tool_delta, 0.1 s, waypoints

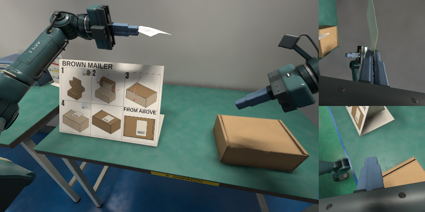R 213 216 296, -64 71 31, 43 -1 90, 0. L -75 74 476, 100 5 -5, 4 -98 -19, 0. Base. Head 20 37. Camera 452, 0 60 80, 100 0 0

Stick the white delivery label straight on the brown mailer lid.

R500500500499500502501 L500500500500500500499 B499484496
